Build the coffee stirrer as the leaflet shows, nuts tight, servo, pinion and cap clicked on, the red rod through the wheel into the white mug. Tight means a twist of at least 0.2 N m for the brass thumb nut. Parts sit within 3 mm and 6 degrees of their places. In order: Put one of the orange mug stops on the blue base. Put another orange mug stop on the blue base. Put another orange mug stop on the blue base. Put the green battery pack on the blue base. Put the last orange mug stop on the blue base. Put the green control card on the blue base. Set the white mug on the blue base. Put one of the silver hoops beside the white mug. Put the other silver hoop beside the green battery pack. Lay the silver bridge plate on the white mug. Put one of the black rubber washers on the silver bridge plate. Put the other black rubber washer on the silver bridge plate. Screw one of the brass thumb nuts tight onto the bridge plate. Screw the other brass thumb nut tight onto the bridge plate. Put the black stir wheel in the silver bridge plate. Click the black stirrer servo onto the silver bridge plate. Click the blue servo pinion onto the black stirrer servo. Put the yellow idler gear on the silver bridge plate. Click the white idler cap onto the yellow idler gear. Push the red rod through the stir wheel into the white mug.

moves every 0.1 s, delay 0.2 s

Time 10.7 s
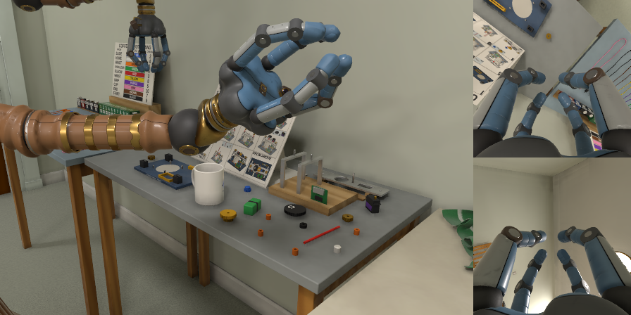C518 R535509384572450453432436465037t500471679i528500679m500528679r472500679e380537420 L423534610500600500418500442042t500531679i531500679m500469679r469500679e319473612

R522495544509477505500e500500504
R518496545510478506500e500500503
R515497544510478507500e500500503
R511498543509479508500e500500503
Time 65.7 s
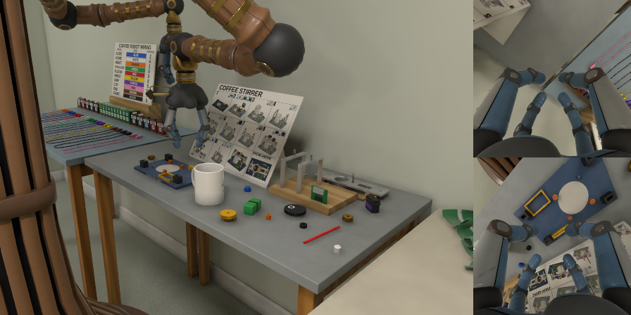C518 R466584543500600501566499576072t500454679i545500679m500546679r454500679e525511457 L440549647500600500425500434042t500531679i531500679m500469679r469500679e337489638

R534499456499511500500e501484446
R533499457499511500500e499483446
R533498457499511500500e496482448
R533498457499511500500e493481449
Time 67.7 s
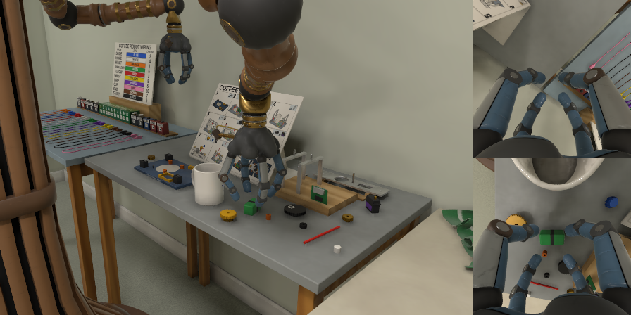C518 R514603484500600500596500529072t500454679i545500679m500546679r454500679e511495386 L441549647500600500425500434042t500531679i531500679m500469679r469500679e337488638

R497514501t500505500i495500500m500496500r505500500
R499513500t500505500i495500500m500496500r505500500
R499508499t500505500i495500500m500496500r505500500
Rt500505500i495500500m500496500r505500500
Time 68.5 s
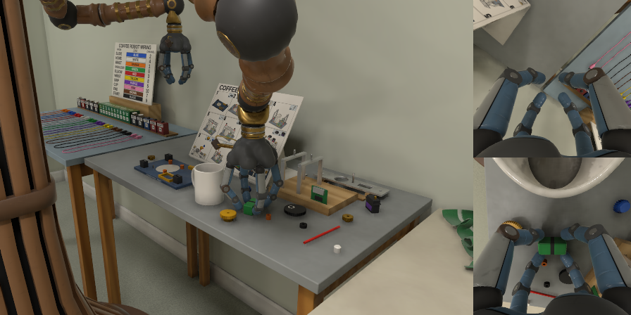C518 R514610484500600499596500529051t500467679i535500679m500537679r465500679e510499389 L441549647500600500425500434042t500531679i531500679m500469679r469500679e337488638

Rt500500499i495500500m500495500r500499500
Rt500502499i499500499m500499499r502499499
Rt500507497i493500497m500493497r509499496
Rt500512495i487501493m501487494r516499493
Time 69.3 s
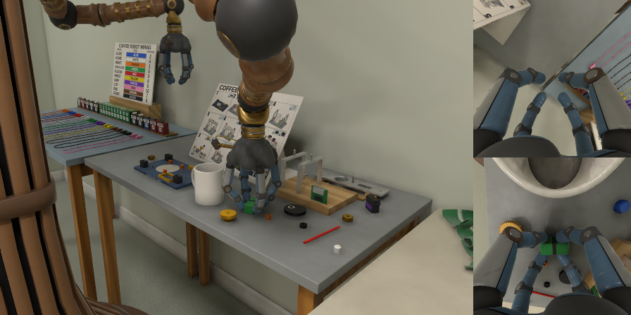C518 R514610484500600499596500529035t500474678i525497677m497529677r470504678e510499389 L441549647500600500425500434042t500531679i531500679m500469679r469500679e337488638

Rr517491492
hold
R499499500i489508494m506489495r517490492
R498499501i489509494r516489492
hold
Ri490510495m507489495r516488492
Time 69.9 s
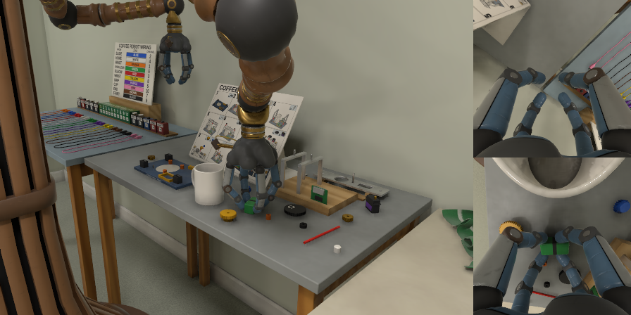C518 R513610484500600499596500529034t500474678i525496677m497528676r471504678e510499389 L441549647500600500425500434042t500531679i531500679m500469679r469500679e337488638

hold
hold
R500486499t499510495i490511495m508489495r517487492
R499471499
R498458500e510480494
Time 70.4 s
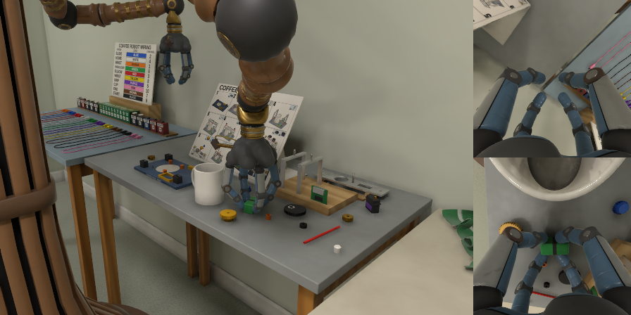C518 R513610485500600499596500529035t500474678i525497676m497528676r471504678e510499389 L441549647500600500425500434042t500531679i531500679m500469679r469500679e337488638

R497451502500498500500t499510495i490512495m509489495
R488453509500493500500
R477460518500487500500
R467472526499482500500
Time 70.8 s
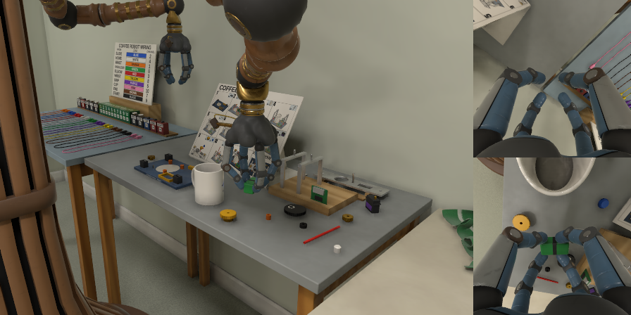C518 R513593485500600500595500530035t500474678i525497677m497529677r471504678e513491386 L441549647500600500425500434042t500531679i531500679m500469679r469500679e337489638

R460484531499478500500
R457494534500477501500e527508548
R457499534500476501500t499510496m510489495
R457501533500476500500t499510496m511489495
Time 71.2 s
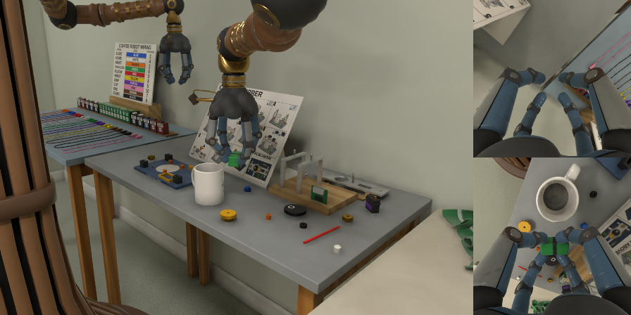C518 R500580495501600499584500554035t500475678i525497677m497529677r471504678e522489396 L441549647500600500425500434042t500531679i531500679m500469679r469500679e337489638

R457502532500477500500t499510495
R457502532500477501500t499510495
R457502533501476501500t499510495
R457503533501476500500t498510495m511489495
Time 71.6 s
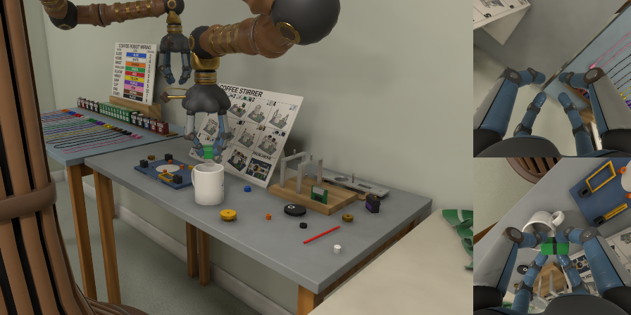C518 R481580510501600499559500581035t500475678i525497677m497529677r471504678e531495421 L441550647500600500425500434042t500531679i531500679m500469679r469500679e337489638

R458505532501477500500t498510495e498512567
R459510531500477501500t498510495m512489495e495510564
R462517529500479501500t498510495
R473529520501485500500t498510495
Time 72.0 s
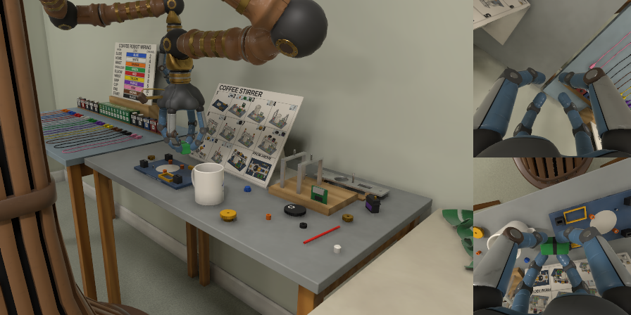C518 R461582525501600500526500597035t500475678i525497677m497529677r471504678e532502450 L440550647500600500425500434042t500531679i531500679m500469679r469500679e337489638

R485540510502492500500t498510495
R494537503502497501500t498510495i489512494
R499527499501499501500t498510495m512488494
R502514498t498510495
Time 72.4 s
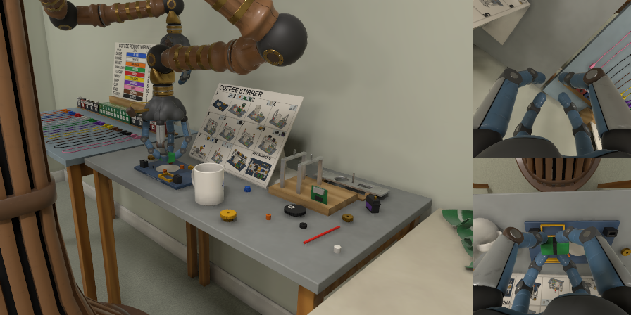C518 R449595535501600499502501600035t500475678i525497677m498529677r471504678e526508468 L440550647500600500425500434042t500531679i531500679m500469679r469500679e337489638

Rt498510495
Rt498510495
Rt498510495
Rt498510495
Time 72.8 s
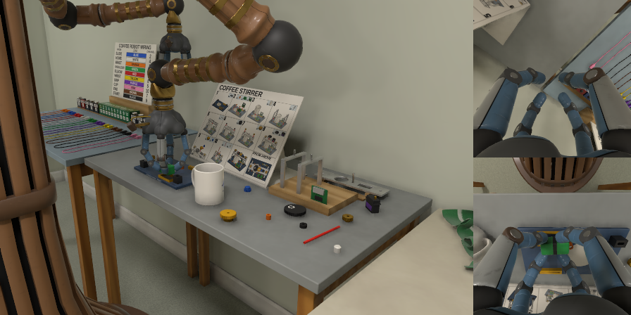C518 R449603535500600500501500600035t500475678i525497677m498529677r471504678e524510468 L440550647500600500425500434042t500531679i531500679m500469679r469500679e337489638

Rt498510495
R500500498t498510495
R501500498t498510495
Rt498510495
Rt498510495
Rt498510495
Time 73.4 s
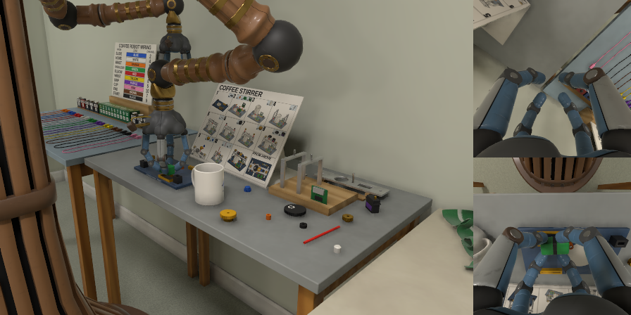C518 R449603535500600500501500600035t500475678i525497677m498529677r471504678e525510467 L440550647500600500425500434042t500531679i531500679m500469679r469500679e337489638

Rt498510495
R500500498500501500500t498510495
R501501496500503500500t498510495
R502502495500504500500t498510495
R502503496501504500500t498510495
R502503497t498510495
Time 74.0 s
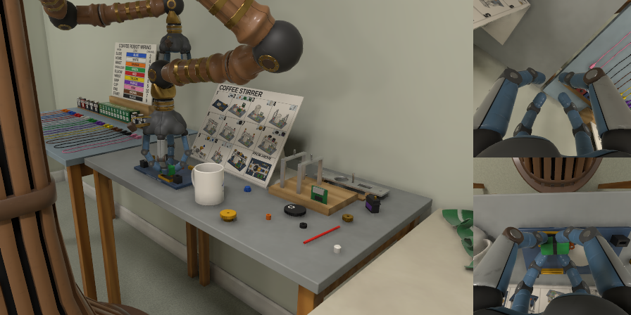C518 R449603534500600500503500600035t500475678i525497677m498529677r471504678e524511466 L440550647500600500425500434042t500531679i531500679m500469679r469500679e337489638

R501503497500501499500t498510495
R500504498t498510495
R500504499500500500500t498510495
R500506499t498510495
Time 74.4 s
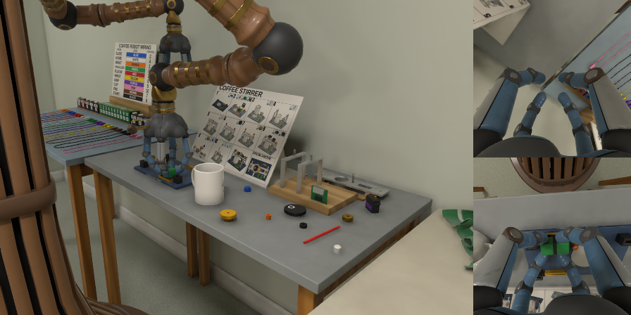C518 R450605533500600500507500600035t500475678i525497677m498529677r471504678e524512464 L440550647500600500425500434042t500531679i531500679m500469679r469500679e337489638

R500499499t498509495
Rt498510495
Rt498510495
Rt498510495
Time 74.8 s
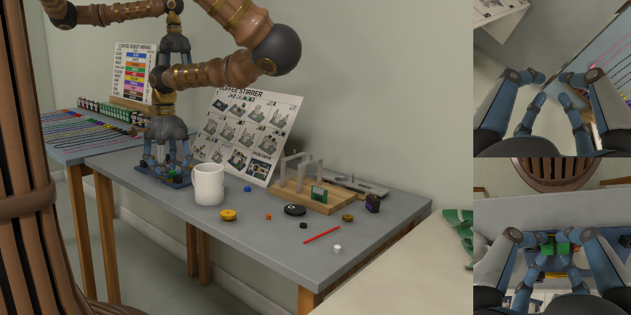C518 R450606534501600500507500600035t500475678i525497677m498529677r471504678e524512464 L440550647500600500425500434042t500531679i531500679m500469679r469500679e337489638

Rt498510495
Rt498510495
Rt498510495
R500500499t498510495
R500501499t498510495
R500501500t498510495
R499501499t498510495
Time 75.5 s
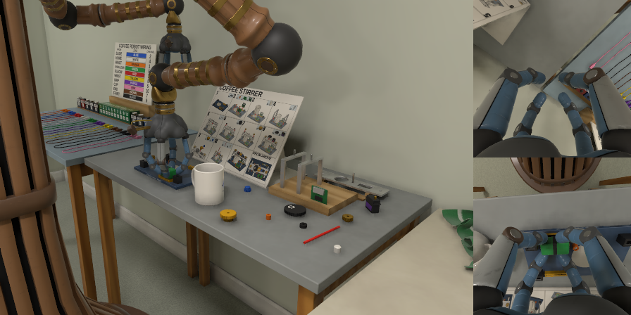C518 R450605534501600500507500600035t500475678i525497677m498529677r471504678e524512464 L440550647500600500425500434042t500531679i531500679m500469679r469500679e337489638

Rt498510495
R498501498t498510495
Rt498510495
R499500497t498510495
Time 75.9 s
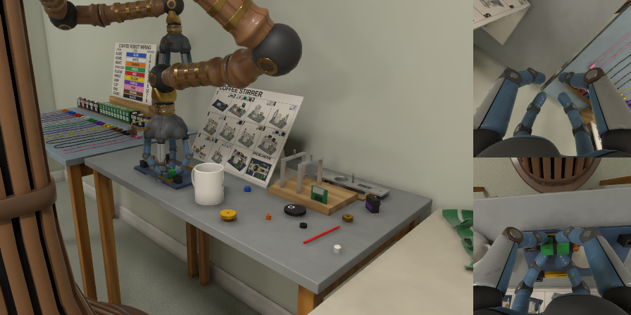C518 R450606534501600500507500600035t500475678i525497677m498529677r471504678e524512465 L440550647500600500425500434042t500531679i531500679m500469679r469500679e337489638

R499500497t498510495
R500501497t498510495
Rt498510495
R500500498t498510495
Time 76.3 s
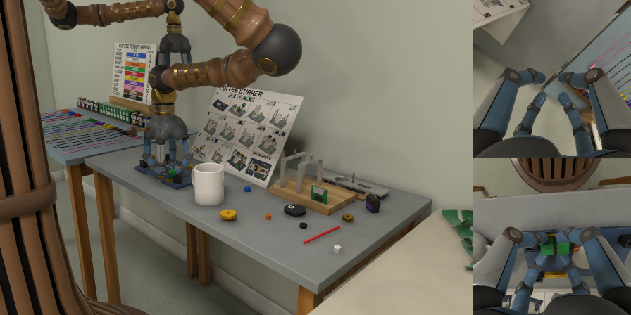C518 R450606533501600500507500600035t500475678i525497677m498529677r471505678e524512464 L440550647500600500425500434042t500531679i531500679m500469679r469500679e337489638

R500500499t498510495
Rt498510495
R500500500t498510495
R500501500t498510495
R499501499t498510495
R499500498t498510495
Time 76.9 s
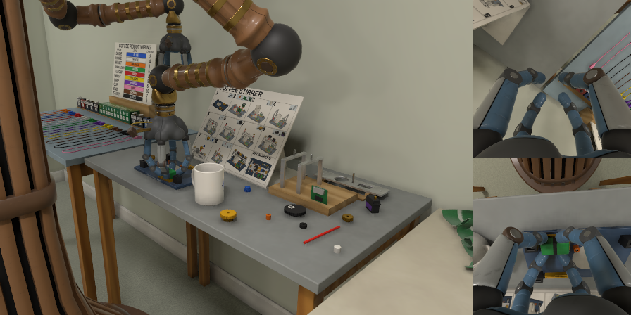C518 R450607534501600500507500600035t500475678i525497677m498529677r471504678e524512464 L440550647500600500425500434042t500531679i531500679m500469679r469500679e337489638

Rt498510495
Rt498510495
Rt498510495
Rt498510495
Rt499505498i494504498m504494498r508496497
Rt500499500i499500500m500499500r501500500
Ri501500500m500501500r499500500
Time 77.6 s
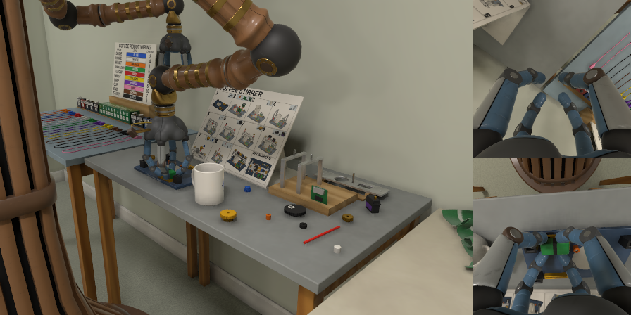C518 R450607534501600500507500600035t500475678i525497677m498529677r471504678e523512464 L440550647500600500425500434042t500531679i531500679m500469679r469500679e337489638

Rt500498500i502501500m501502500r498499500
Rt500498500i503501500m501502500r498499500
Rt500497500i503501500m501503500r497498500
R500496498t500489500i511502501m502510501r490496501
R500490498t500488500i512503501m502512501r486495501
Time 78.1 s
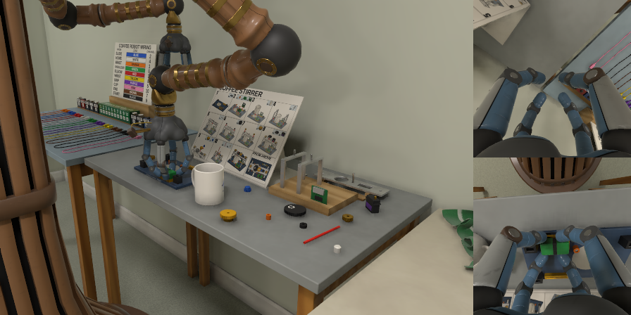C518 R450607533501600500507500600040t500472678i527496677m497531677r469506678e523512464 L440550647500600500425500434042t500531679i531500679m500469679r469500679e337489638

R500486499m502508501r489495500
R500487499t500497501i505502501m501502501r498498500
R500490499
hold
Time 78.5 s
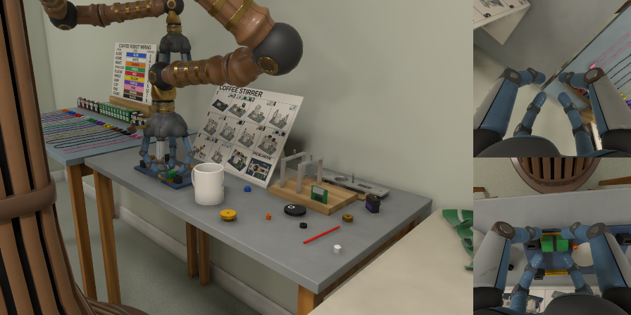C518 R450603533500600500507500600062t500460678i539499678m499542678r457501679e524511464 L440550647500600500425500434042t500531679i531500679m500469679r469500679e337489638

Rr502500500
hold
hold
R500487499t500506500i495500500m500494500r504500500
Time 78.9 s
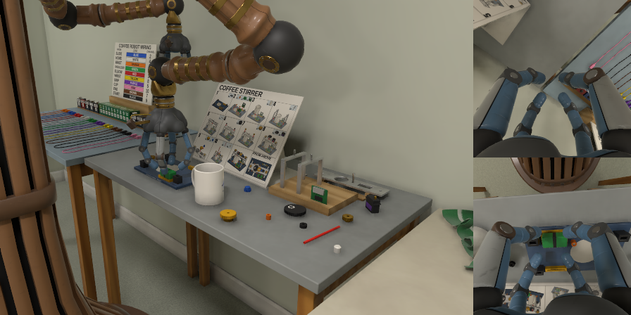C518 R450601533500600500507500600062t500460679i540500679m500541679r459500679e525511464 L440550647500600500425500434042t500531679i531500679m500469679r469500679e337489638

R501473498t500512500i489500500m500488500r510500500
R507464492t500508500i489500500m500488500r511500500
R516462485t500506500i495500500m500494500r505500500
R527471476i496500500m500496500r505500500
